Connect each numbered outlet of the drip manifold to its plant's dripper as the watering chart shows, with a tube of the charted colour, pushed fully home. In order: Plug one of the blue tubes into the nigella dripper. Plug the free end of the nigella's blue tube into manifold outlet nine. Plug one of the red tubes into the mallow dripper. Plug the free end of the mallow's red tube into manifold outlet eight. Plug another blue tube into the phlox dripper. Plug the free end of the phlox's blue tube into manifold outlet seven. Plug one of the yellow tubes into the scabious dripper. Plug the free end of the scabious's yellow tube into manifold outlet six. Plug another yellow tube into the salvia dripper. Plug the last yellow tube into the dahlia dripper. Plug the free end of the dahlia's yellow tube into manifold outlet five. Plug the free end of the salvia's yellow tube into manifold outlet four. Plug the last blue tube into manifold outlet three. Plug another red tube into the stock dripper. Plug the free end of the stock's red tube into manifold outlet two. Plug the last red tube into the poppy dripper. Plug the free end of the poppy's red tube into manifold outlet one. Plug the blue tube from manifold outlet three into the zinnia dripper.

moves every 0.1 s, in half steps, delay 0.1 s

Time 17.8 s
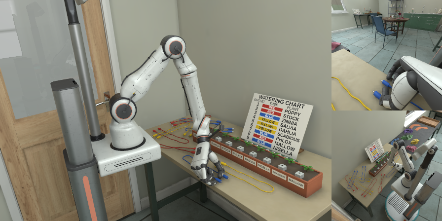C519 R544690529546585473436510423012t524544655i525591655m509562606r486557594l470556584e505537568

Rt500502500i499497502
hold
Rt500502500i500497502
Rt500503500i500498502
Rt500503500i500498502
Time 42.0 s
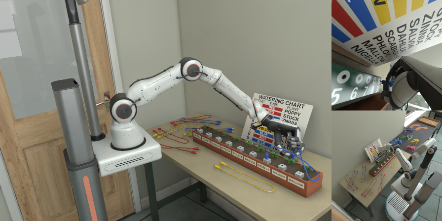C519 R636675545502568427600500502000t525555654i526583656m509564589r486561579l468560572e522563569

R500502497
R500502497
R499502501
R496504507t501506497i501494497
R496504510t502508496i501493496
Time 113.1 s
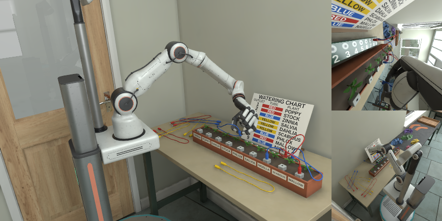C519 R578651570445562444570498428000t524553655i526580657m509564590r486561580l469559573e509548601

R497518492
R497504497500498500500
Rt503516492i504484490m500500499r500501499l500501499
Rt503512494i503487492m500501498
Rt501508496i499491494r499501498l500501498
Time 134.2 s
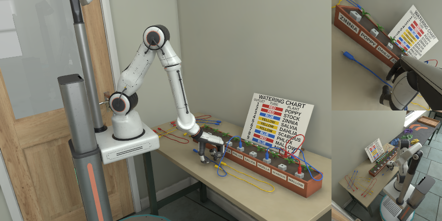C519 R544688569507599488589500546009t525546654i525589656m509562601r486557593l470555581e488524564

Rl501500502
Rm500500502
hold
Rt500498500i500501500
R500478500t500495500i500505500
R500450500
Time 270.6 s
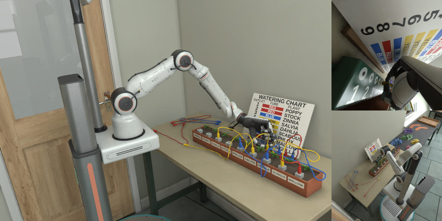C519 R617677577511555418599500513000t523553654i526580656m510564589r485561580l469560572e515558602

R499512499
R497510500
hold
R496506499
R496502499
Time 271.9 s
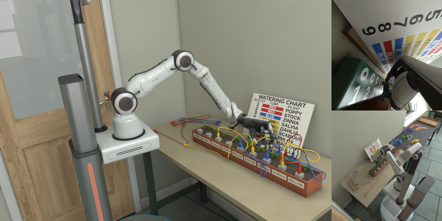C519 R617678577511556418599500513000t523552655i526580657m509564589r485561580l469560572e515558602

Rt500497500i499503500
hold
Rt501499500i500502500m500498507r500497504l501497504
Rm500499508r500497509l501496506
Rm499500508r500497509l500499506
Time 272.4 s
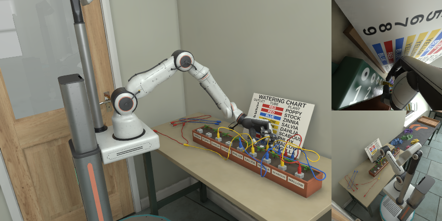C519 R617678577511556418599500513003t523549655i525584657m510563591r486560581l469559573e515558602

Rt501498500i500502500m499500509r500500503l501499503
R499498499m500500503r500500503l501500502
R499488504t500495500i499504500m500500503r500500503l501500502
R497474514t500493500i499506499m500500503r500499504l501500502
R496464521m500500503r500500503l500500502
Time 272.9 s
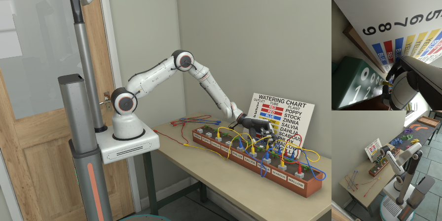C519 R617678577511556418599500513007t524546655i525587657m509562601r486557590l469556580e515558602

R496462524m500500503r500500502l500500502
R489446523500492500500l500500503
R476418519503478500500r500500501l501500502
R465400513506466500500
R458402512507460501500l501499501
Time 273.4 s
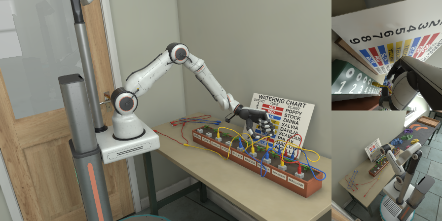C519 R615664584518556419598500521015t524540655i525593656m509562605r486557594l469556584e507546602

R456414513507458501500
R452428515509456503500
R448444514507458504500
R445458514506462506500
R445470516506464506500
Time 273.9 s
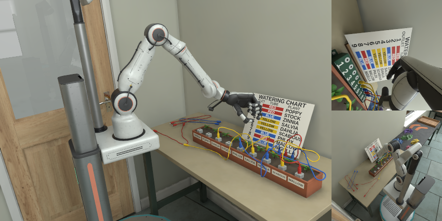C519 R604642589547560436582498558015t524540655i525593656m509562605r486557594l470555585e484521590

R445480516504466507500
R445486516502468507500
R445490516502470507500
R444494518503470508500
R447496518503470508500
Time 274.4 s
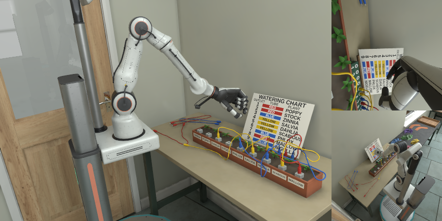C519 R591636596563563455559500581015t524540655i525593656m509562605r486557594l470555585e468513583

R447496518500470508500
R445498519499472510500t499497500i499503500
R444498521500472511500t499491500i499509500
R444498521499470513500t496487509i497513510
R444498521499468513500t496487517i498512518
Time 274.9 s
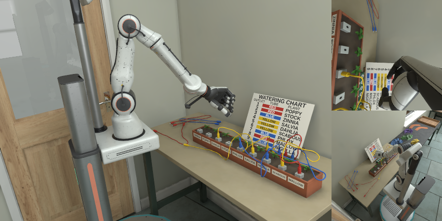C519 R576636603568568473534504594021t524537655i524596656m509562606r486557594l470555585e457510580

R442500522497468514500t499490517
R438500524496466516500i500505508
R434500528495464517500t501497504
R426504528493460519500t500494502
R411512531489454523500t500497500
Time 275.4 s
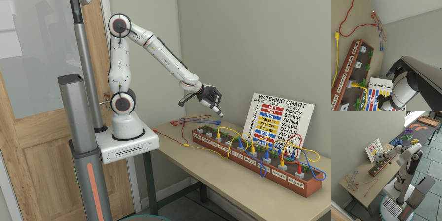C519 R560635611566575491502510600044t522522675i522612676m509562606r486557594l470555585e447508578

R403528531486450526500t500502499
R408550526485450527500t500503499
R420574520485452527500t499502500
R437592514488456524500t498501500
R449596509489462523500
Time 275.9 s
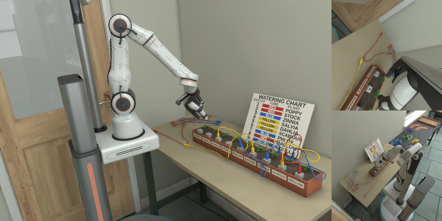C519 R535646620550586508456518588045t521521674i521612676m509562606r486557594l470555585e451509579

R456592505490468519500t499500500
R466578503493476513500
R473564502496484510500
R482544502497490506500
R489524500
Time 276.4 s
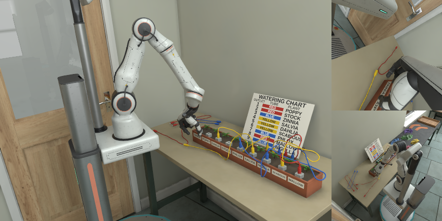C519 R524670622534593512432516571044t520521675i521612676m509562606r486557594l470555585e474516584

hold
R497498497500500500500
hold
hold
hold
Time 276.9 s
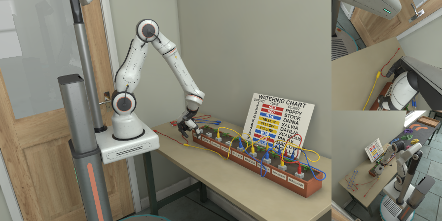C519 R522673622533594512430516569044t520521675i521612676m509562606r486557594l470555585e477517585

R501514499
R500528497
R499536496
R497534497
R499528499
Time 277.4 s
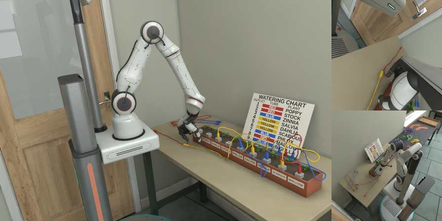C519 R523679622532594512430515569044t520521675i521612676m509562606r486557594l470555585e482520586

R499522499500500500500
R497514494
R494504489
R490498479
R484498471
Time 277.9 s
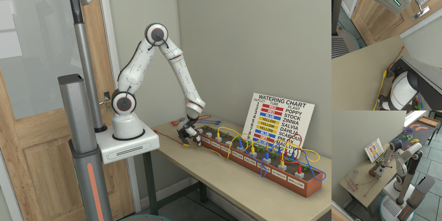C519 R522683620532594512430515570044t520521675i521612676m509562606r486557594l470555585e487522586

R481500468
R481500468
R481500465
R483496469
R491484483
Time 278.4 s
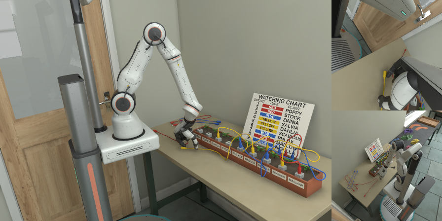C519 R517683612533594512430515570044t520521675i521612676m509562606r486557594l470555585e485521582

R499472499
R503468506
R503470506
R501480504
hold
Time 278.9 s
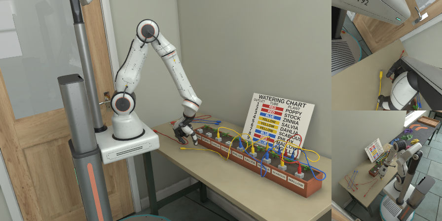C519 R517676611533594512430516569044t520521675i521612676m509562606r486557594l470555585e478517581

R500498500
hold
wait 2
R500498506503514508500t502502497i500494490
R502496513506530517500t503507490i502489481
R503496517506542523500t503510481i502489483
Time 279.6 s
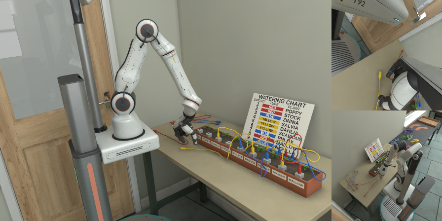C519 R517676612530595511433513573042t520522674i522609673m509562606r486557594l470555585e478517581

R505496518508550527500t501505487i502491492
R503496517510556530500t501506491i501496498
R503498514510556530500t501509497i501495500
R504504504510554530500t499502500i500497499m500500499r500500499l500500499
R507510496512556531500t500508499i501489496m500500496r500500496l500501497
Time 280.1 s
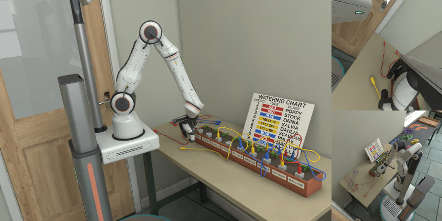C519 R517675616512599508467496594024t523534656i524596656m509562606r486557594l470555585e482519579

R507512487510556532500t500498499i500499500m499500500r500500499l500501500
R504512482509554534500t502503499m500500502r500500501l501500501
R504512482509552537500t501506497i500496499m500500501r500500501l501500500
R505514480506550539500t501502500i500501501m500500501r500500501l500500501
R507514481505538541500
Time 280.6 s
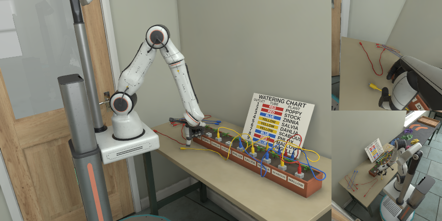C519 R517678614483597520528486595014t524541654i525591656m509562605r486557593l470556584e491525572

R505514483502530541500
R505512486501520537500
R503510491500512528500
R501506496499506516500
R500500497500502506500
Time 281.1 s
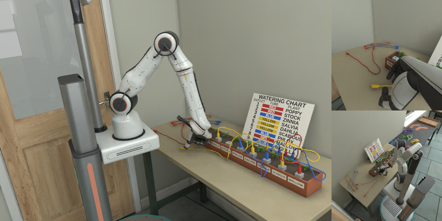C519 R517682611457585530554498584015t525541655i525592657m509562606r486557594l469556585e499532567

hold
hold
R499500501499500499500
hold
hold
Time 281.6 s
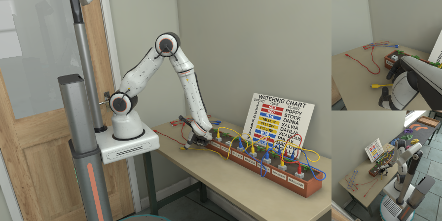C519 R517682610455584531555499583015t525541655i525592657m509562606r486557594l469556585e500533566

hold
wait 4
R480508512500492500500
R464520523500484500500
R455524529500480500500
R459524525500480500500
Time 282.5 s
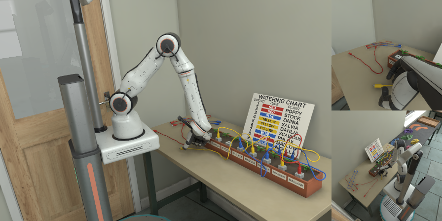C519 R514684613453584528550500586015t525541655i525592657m509562606r486557594l469556585e501534568

R475522515500488500500
R490522504
R500518500
R500514500
R499506499
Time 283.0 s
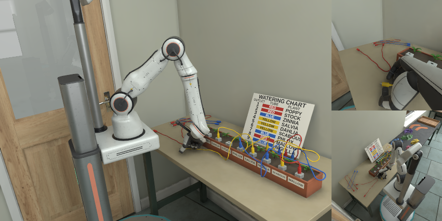C519 R508690616451584523542500591015t525541655i525592657m509562606r486557594l469556585e506539572

Rt499500500
Rt500504500i500495500
hold
Rt499504500
Rt499503500i500496500
